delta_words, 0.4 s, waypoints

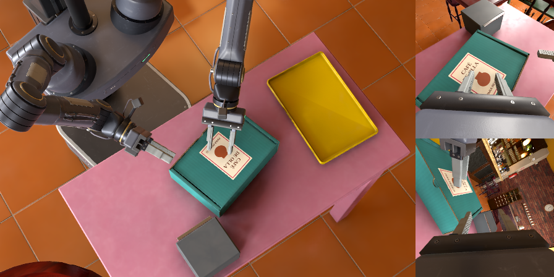R -141 1654 529, 86 20 -47, -2 -90 -43, 60. L -4 1707 572, -11 72 -69, -97 5 22, 48. Base. Camera 1813, -2 94 33, 100 2 0

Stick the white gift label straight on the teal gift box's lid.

R right 0 L left 2 down 16 away 1 tipaway 0 B500500500
